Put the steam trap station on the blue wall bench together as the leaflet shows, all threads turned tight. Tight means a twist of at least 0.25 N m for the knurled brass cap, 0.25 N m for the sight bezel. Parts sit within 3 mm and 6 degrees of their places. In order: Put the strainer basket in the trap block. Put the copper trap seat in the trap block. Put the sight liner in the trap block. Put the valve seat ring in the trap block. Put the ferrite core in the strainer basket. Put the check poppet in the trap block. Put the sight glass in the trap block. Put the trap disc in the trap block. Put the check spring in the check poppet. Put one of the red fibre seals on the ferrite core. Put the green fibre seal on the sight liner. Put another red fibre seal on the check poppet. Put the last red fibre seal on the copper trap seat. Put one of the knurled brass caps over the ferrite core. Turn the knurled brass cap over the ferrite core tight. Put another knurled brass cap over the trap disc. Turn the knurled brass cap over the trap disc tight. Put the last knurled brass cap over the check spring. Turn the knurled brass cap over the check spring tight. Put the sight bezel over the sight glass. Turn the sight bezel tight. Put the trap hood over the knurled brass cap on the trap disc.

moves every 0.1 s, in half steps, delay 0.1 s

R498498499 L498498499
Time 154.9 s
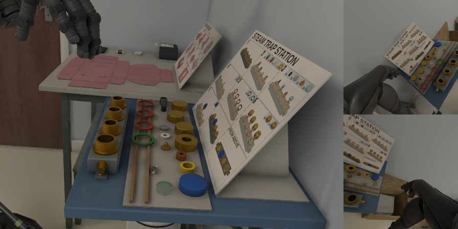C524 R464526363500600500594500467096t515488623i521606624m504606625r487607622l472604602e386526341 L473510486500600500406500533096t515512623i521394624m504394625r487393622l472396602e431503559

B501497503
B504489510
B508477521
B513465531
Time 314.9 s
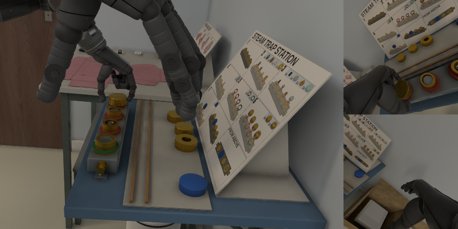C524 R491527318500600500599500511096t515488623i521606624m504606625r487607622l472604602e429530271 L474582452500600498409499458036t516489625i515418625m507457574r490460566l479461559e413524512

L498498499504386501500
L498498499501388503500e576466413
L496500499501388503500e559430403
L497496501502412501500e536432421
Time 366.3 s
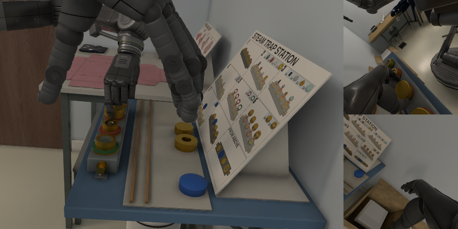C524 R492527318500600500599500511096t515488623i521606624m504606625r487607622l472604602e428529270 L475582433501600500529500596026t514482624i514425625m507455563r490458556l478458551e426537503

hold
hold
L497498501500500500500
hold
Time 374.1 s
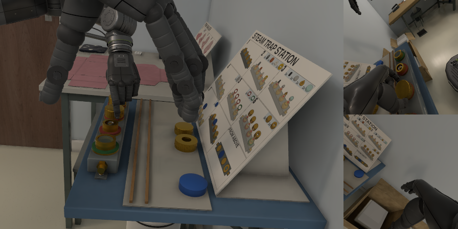C524 R492527318500600500599500511096t515488623i521606624m504606625r487607622l472604602e428529270 L476582434502600501486500599025t513480624i514425625m507455563r490457556l478459551e417529510

L481498494501536504500e525504481
L496496501501488498500e494500504
hold
hold
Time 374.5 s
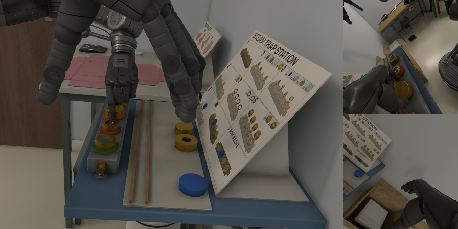C524 R491526318500600500599500511096t515488623i521606624m504606625r487607622l472604602e428529270 L475582433503600501489500599025t511480624i516425625m507455563r490457556l478459551e417530510

Lt508475494
L501496503499498502500
L499496502499496502500t505486497i501515497
L499496502499492502500t500499500i500501500
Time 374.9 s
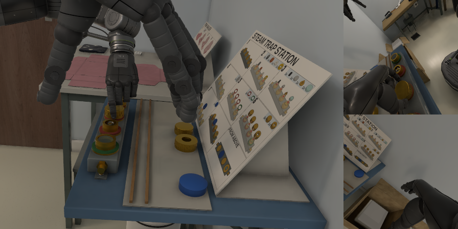C524 R491527318500600500599500511096t515488623i521606624m504606625r487607622l472604602e428529270 L475582433503600500489500599025t511481624i516425626m507455563r490457556l478459551e417530510

L499496502499490502500t499501500i499499500
Lt500501500i500499500
L499488502499498502500t500502500i500499500
L501470503499504504500t500502500i500498500
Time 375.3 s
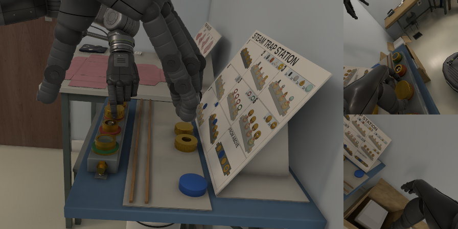C524 R491527318500600500599500511096t515488623i521606624m504606625r487607622l472604602e428529270 L475581434502600500485500599029t510483624i516422626m507455563r490457556l478459551e417530510

L516460501498492506500t501508500i499493500m500501504r500501502l500501502
L545470504501464504500t503507500i499492499m500502507r500502506l500501503
L572486506501436503500t503505500i499496499m500501508r500501504l501503504e511470485
L582500507500424500500t503502500m499500506r500503504l501501505e513464479
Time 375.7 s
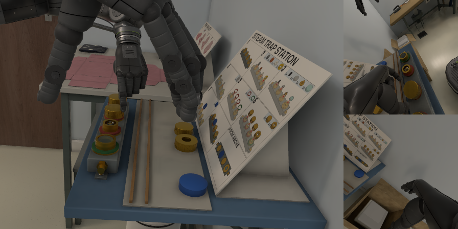C524 R491527318500600500599500511096t515488623i521606624m504606625r487607622l472604602e428529270 L483576434498600500465499594039t513490624i515415625m507457569r490459560l478460554e419526508

L584506506501422498500i500501500m499499504r500502504
L582512506501422498500t501500500m500500503l500499503
L584512506501422498500m500500502l500500502
L582514506501422498500r500500502e537460445
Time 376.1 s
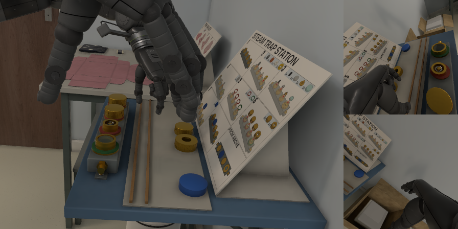C524 R492527318500600500599500511096t515488623i521606624m504606625r487607622l472604602e428529270 L500578435498600500422499563039t515490624i515416625m506457574r490461564l478460559e424519501

L582518506501424498500e540460435
L582520506501432498500r500499501e547472427
L572522506503446499500r500499501
L553522506503468499500
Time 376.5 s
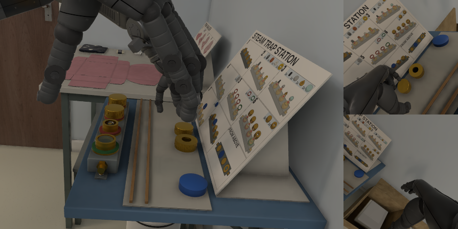C524 R491527318500600500599500511096t515488623i521606624m504606625r487607622l472604602e428529270 L517582436498600499402499522039t515490624i515416625m506457574r490460566l478461559e432514488

L532518506501486498500
L513510504
L501502503501498498500
hold
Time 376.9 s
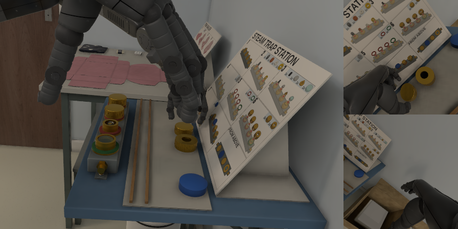C524 R492527318500600500599500511096t515488623i521606624m504606625r487607622l472604602e428529270 L521585437499600500401499515039t515490624i515416625m506457574r490460566l478461559e435516485

hold
L498514499
L497528497
L496534499
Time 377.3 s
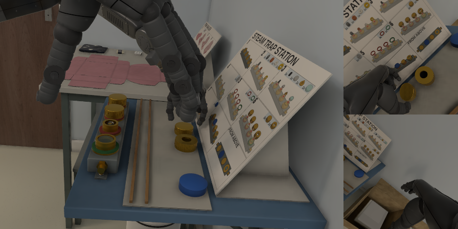C524 R491527318500600500599500511096t515488623i521606624m504606625r487607622l472604602e428529270 L521588436499600500401499515039t515490624i515416625m506457574r490460566l478461559e435517485

L496524499
L497512501
hold
hold
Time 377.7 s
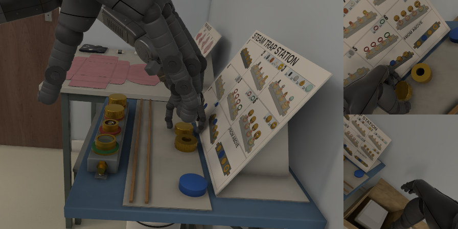C524 R491527318500600500599500511096t515488623i521606624m504606625r487607622l472604602e428529270 L521591436499600500401499515039t515490624i515416625m506457574r490460566l478461559e436518484

L497498501500496500500t500498500i500504500
L497498501500492500500t500495500i500506500
Li500506500
Lt500496500i500505500
Lt500497500i500505500
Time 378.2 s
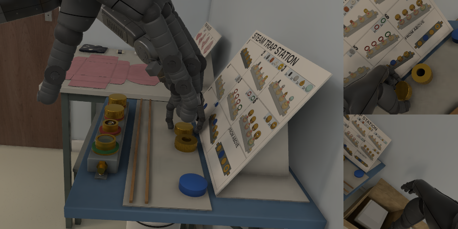C524 R491527318500600500599500511096t515488623i521606624m504606625r487607622l472604602e428529270 L521591436499600500401499512032t515486624i515422625m506457574r490460566l478461559e436518484

Lt500496500i500504500
Lt500496500i500499500
Lt501500500
Lt501495499i501507499m500500499r500500499
L497494501t501488498i501514498m500500497r500500497l501500497e501508504
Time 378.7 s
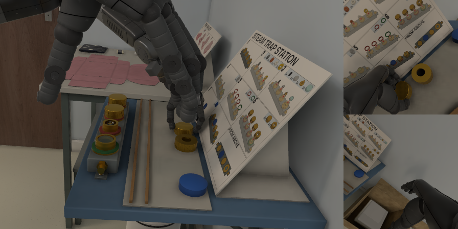C524 R491527318500600500599500511096t515488623i521606624m504606625r487607622l472604602e428529270 L521591436499600500401499512028t515483624i515424625m506457574r490460566l478461559e436518484

L492480499500504500500t501483497i502518497e496508511
L483464494m500500497r500500497
L466460487500482500500t501482497i502517497m500500497r500500497l501499498
L456458480498454499500m500500497l501499498
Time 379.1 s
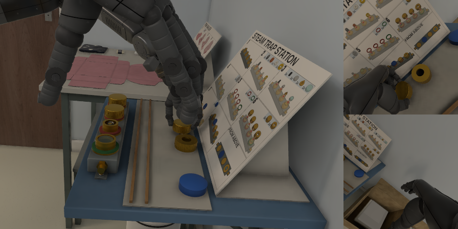C524 R492527318500600500599500511096t515488623i521606624m504606625r487607622l472604602e428529270 L518587435499600500400499509026t515482624i516426625m506457570r490460562l479460556e434516486

L447468475500428500500m500500497r500500497l500500498
L445474474502414501500m500500497l500500498e510448436
L445478474502406501500m500500497r500499497l500500498e515454421
L445478474502406501500e516464417
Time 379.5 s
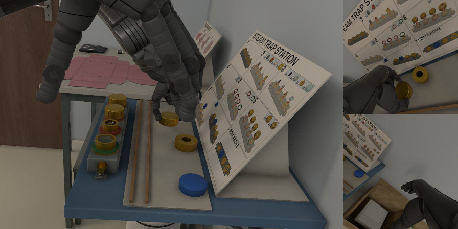C524 R491527318500600500599500511096t515488623i521606624m504606625r487607622l472604602e428529270 L508581430499600499410499456026t515482624i516426625m506456566r490460559l479460553e435506476

L445480476502406501500m500499497r500499498l500499498e523494428
L445476476502404501500e530520440
L442482477501404503500e530532445
L443482475499404502500m500499499r500499499l500499499e523516434
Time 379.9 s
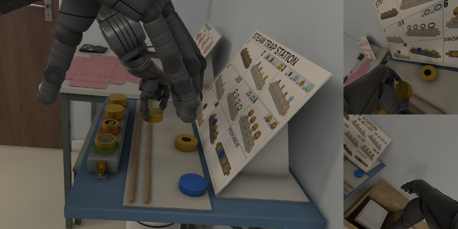C524 R491527318500600500599500511096t515488623i521606624m504606625r487607622l472604602e428529270 L497577425500600500455500411026t515482624i516426625m506456563r490459557l478459551e440507463

L443484473499406502500e514502431
L442482473501406503500e511504439
L441486475501406503500t502483497r499499499e506498441
L441488475501410503500e501494452
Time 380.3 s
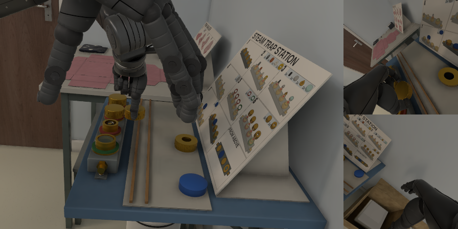C524 R491527317500600500599500511096t515488623i521606624m504606625r487607622l472604602e428529270 L486575419500600500518500402026t515482624i516426625m506455562r490458556l478458551e442507452

L443492475499428502500e493482462
L445498476499452502500e481462460
L465506485499478502500e482466465
L483512493e493488477
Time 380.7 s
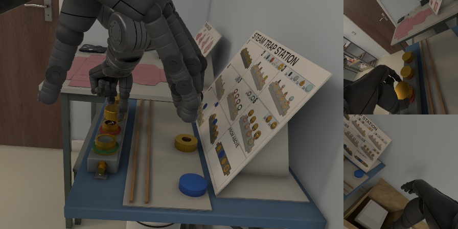C524 R491527318500600500599500511096t515488623i521606624m504606625r487607622l472604602e428529270 L476574415500600500552501414027t516482624i516426625m506455562r490457556l478458551e439501444

L496512501497498501500e502504494
hold
hold
hold
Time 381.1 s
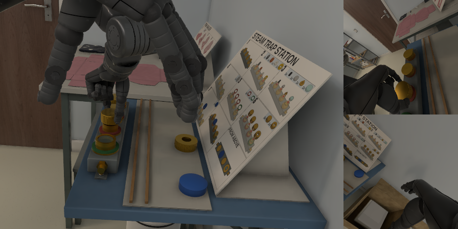C524 R492527318500600500599500511096t515488623i521606624m504606625r487607622l472604602e428529270 L476576415499600500552500415027t516482624i516426625m506455562r490457556l478458551e439501444

hold
L496498501
L494498500
L493500502
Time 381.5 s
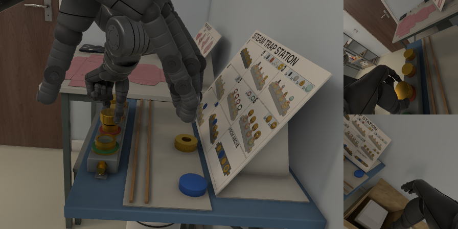C524 R491527318500600500599500511096t515488623i521606624m504606625r487607622l472604602e428529270 L476576414499600500552500415027t516482624i516426625m506455562r490457556l478458551e439501444

L495502503e499496491
L497506501
L497508501
L497508501
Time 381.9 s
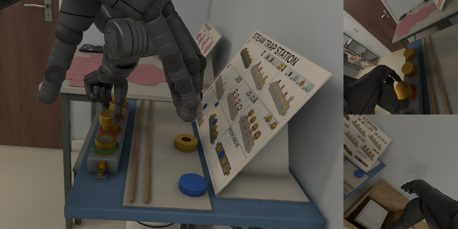C524 R491527318500600500599500511096t515488623i521606624m504606625r487607622l472604602e428529270 L475578414499600499552500415027t516482624i516426625m506455562r490457556l478458551e439501443

L497508503
L497508501
L497508501e501502490
L497508501
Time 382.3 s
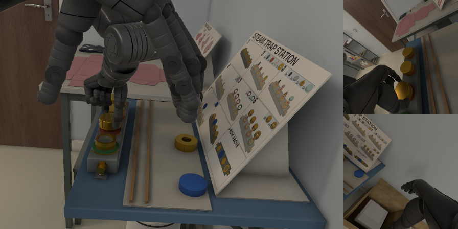C524 R492527318500600500599500511096t515488623i521606624m504606625r487607622l472604602e428529270 L475580414499600500552500415027t516482624i516426625m506455562r490457556l478458551e439502443

L497506501
L496506501
hold
L497498501
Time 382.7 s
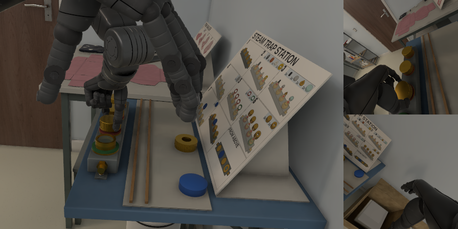C524 R491527318500600500599500511096t515488623i521606624m504606625r487607622l472604602e428529270 L475581414499600500552500415027t516482624i516426625m506455562r490457556l478458551e439502443

hold
L497498501
hold
Lt499483496
hold
L497498501500502500500
L496498501500532500500e503506516
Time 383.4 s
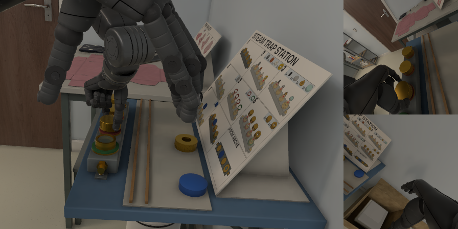C524 R492527318500600500599500511096t515488623i521606624m504606625r487607622l472604602e428529270 L476581415499600500552500415026t516482624i516426625m506455562r490457556l478458551e439502443

L496498501500578500500e502504539
L496498501498610499500
L496498501498618499500
L496498501498620499500e482480562
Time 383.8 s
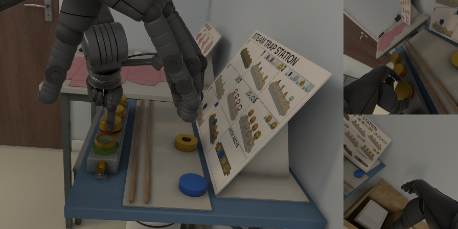C524 R491527318500600500599500511096t515488623i521606624m504606625r487607622l472604602e428529270 L476581415499600500492500400026t516482624i516426625m506455562r490457556l478458551e438500451

L496498501498622499500e486498582
L497498501498622499500
L496498501498622499500e471498596
L496498501498622499500
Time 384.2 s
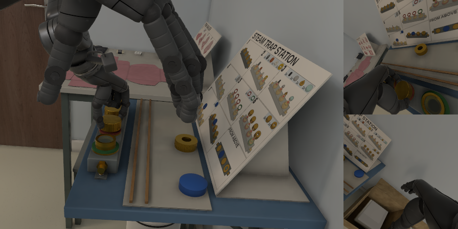C524 R491527318500600500599500511096t515488623i521606624m504606625r487607622l472604602e428529270 L476581414499600500421499438026t516481624i515425625m506455562r490457556l478458551e434499467

L496498501498622499500e460514611
L495498503498620499500
L495500503497618501500e457532602
L495500503497606501500
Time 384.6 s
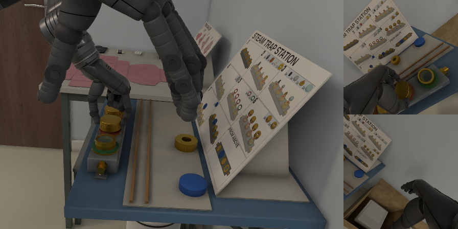C524 R491527318500600500599500511096t515488623i521606624m504606625r487607622l472604602e428529270 L476581414499600501401499516026t515481624i515425625m506455562r490457556l478458551e427503488

L495498503498592499500
L495500503498582499500
L497498503497576501500
L497498501497574501500e500558534
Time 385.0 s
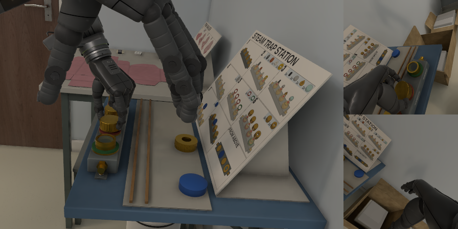C524 R491527318500600500599500511096t515488623i521606624m504606625r487607622l472604602e428529270 L475581414499600501426499568026t515481624i515425625m506455562r490457556l478458551e423510498

L497498501497572501500e511588531
L497498501498576499500e520610521
L497498501498586499500e531616502
L497498501500598500500e541612477
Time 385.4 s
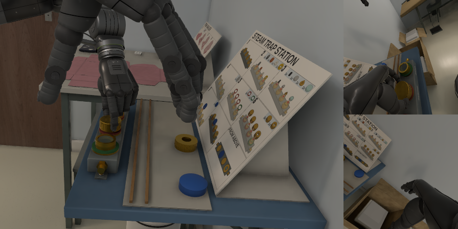C524 R492526318500600500599500511096t515488623i521606624m504606625r487607622l472604602e428529270 L475581414499600500471500596026t515481624i515425625m506455562r490457556l478458551e426529502

L497500501500608500500
L497500501500614500500
L497498501498584499500
L497498501500540500500
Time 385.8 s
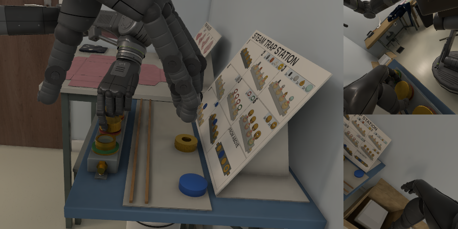C524 R492527318500600500599500511096t515488623i521606624m504606625r487607622l472604602e428529270 L475581414499600499539501592026t515482624i515426625m506455562r490457556l478458551e436541491

hold
hold
L497498501
L497500501500498500500t501490499i501511498
L497500501500494500500t500498500i500502500
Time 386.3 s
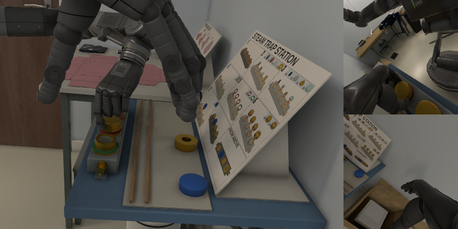C524 R491527318500600500599500511096t515488623i521606624m504606625r487607622l472604602e428529270 L475581414499600500542501591027t514482624i515426625m506455562r490457556l478458551e436541490

L497500501500492500500t500501500i500499500
Lt500501500i500498500
L497500501500482500500t500501500i500498500e492490512
L497498501502442501500t501502500i500498500
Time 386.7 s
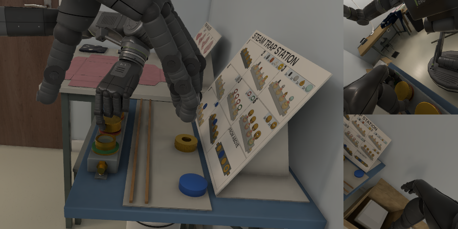C524 R491527318500600500599500511096t515488623i521606624m504606625r487607622l472604602e428529270 L475581414499600500539501592030t514484624i515424626m506455562r490457556l478458551e435541491

L497496503503406499500t501505500i500495500m500501503r500501502l500501502
L497496503501396498500m500502507r500501503l500501503e449464559
L497496501499400497500t501502500m500502507r500500505l501502506e457446543
L498496499498408499500m500500507r500500505l501501504
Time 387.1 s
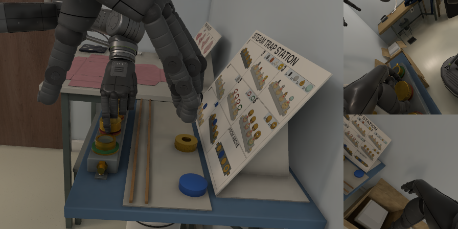C524 R491527318500600500599500511096t515488623i521606624m504606625r487607622l472604602e428529270 L475581415499600501480499598036t515489624i515419626m506457568r490458558l478459553e427534502

L498496499498412499500m500500505r500501503l500500503
L497498501500414500500r500500502l500500502
L497498501500410500500r500500502e509484486
L498498499500408500500r500500502
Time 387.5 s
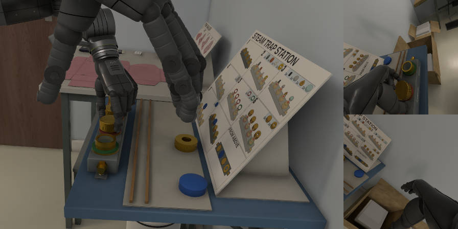C524 R491527318500600500599500511096t515488623i521606624m504606625r487607622l472604602e428529270 L475581415499600500428499569036t515489624i515419626m506457574r490459563l478460557e425526502

L500498500500400500500m500500501r500500502l501500501
L500494500503390499500
L497496501502384501500r500501501
L498498499502380501500l500501501e560472400
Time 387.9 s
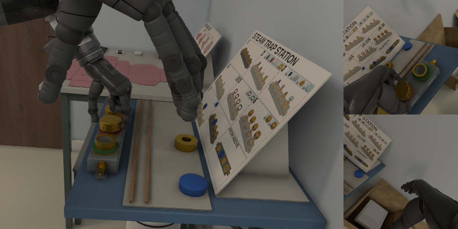C524 R491527318500600500599500511096t515488623i521606624m504606625r487607622l472604602e429530270 L475581414499600499400499506036t515489624i515419626m506457574r490459565l479460559e433523491

L499498502502380501500r500501501
L497498501504380501500e539452385
L496500501504380501500e525438382
L497496503504380501500e516446392
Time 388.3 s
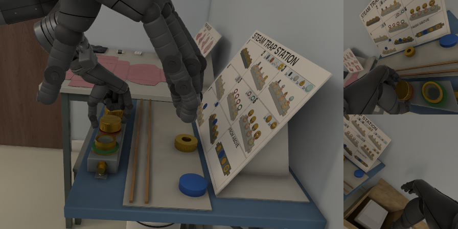C524 R492527318500600500599500511096t515488623i521606624m504606625r487607622l472604602e429530270 L476581414499600499428499431036t515489624i515419626m506457574r490460566l478461560e441515470

L497496503503380503500e507454401
L497498503501380503500e502464410
L497496501502390501500e501478425
L497496501502406501500e499488443
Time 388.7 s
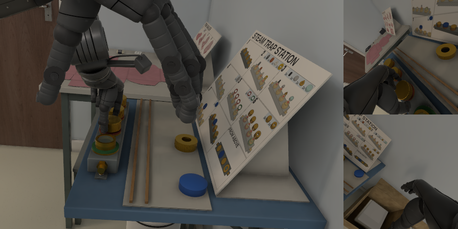C524 R491527317500600500599500511096t515488623i521606624m504606625r487607622l472604602e428529270 L475581414499600500502500400036t515489624i515419626m506457574r490460566l478461560e442507453

L497498501502420501500e489474442
L497498501500438500500e482462438
L498496499498466499500
hold
